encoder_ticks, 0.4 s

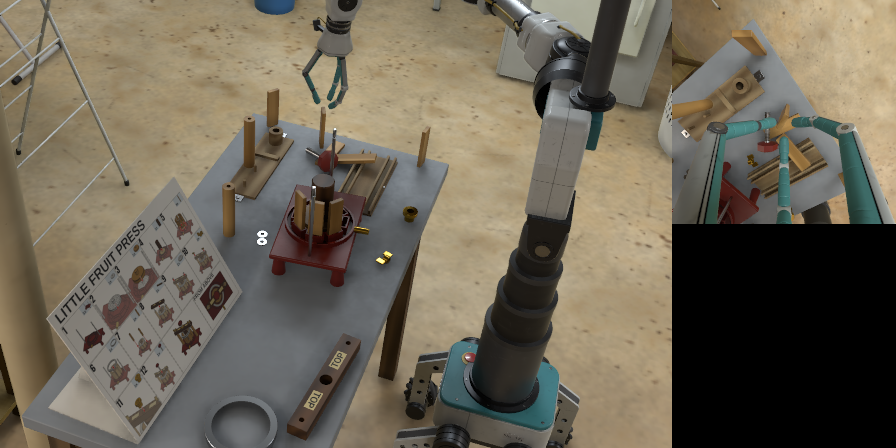R joints 98 53 -93 86 -88 87 12, 593 -263 140, 7 2 -100, -93 -37 -7, 28, tips 0 -21 199, 17 10 199, -17 10 199. Torso joints 335. Base. Camera 119 1560 1378, 17 -73 -66, -96 -28 7
3166,2648,986,3031,1044,3042,2180,28,0,-21,199,17,10,199,-17,10,199,335,0,0,2048

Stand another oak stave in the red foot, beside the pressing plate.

3135,2650,979,3037,1027,3009,2186,19,0,-15,199,14,8,199,-13,7,199,335,0,0,2048
